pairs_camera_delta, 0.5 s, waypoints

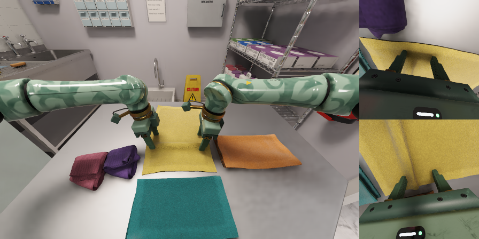R 84 80 463, -14 75 65, 4 -65 76, 64. L -101 77 469, 17 76 62, 5 -64 77, 60. Base. Head 0 40. Camera 1222, 0 -77 -64

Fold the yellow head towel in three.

R: position x=-1 y=+5 z=+4 | L: position x=+1 y=+4 z=+3 | base forward=+0 left=+0 turn_left=+0.0
